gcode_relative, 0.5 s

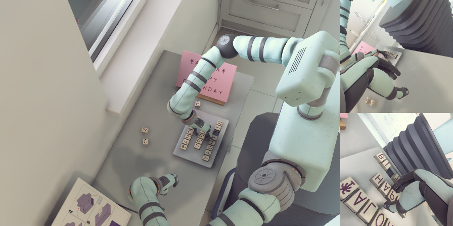R 346 -19 28, 0 12 -99, -100 -3 0, 32, tips 13 16 105, 17 60 105, 3 61 106. L 365 263 117, 0 0 -100, 34 94 0, 32, tips 13 -17 104, 18 -61 105, 3 -62 105. Base. Camera 134 608 1403, 24 -43 -87, -92 -39 -6

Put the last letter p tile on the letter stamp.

T1 G91 G1 X0.5 Y0.0 Z6.7 A0.0 B0.0 C0.0 S33.0
T1 M100 (thumb) 0.0 2.4 0.0
T2 G91 G1 X0.0 Y0.0 Z0.0 A0.0 B0.0 C0.0 S31.9
